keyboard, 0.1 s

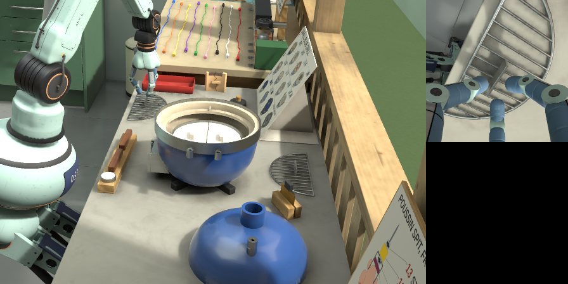R -184 841 1998, 0 100 0, 100 0 -4, 24, tips 0 -20 146, 17 10 147, -17 10 146. Base. Camera 901, 3 46 89, 100 -6 0

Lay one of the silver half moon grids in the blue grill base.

-
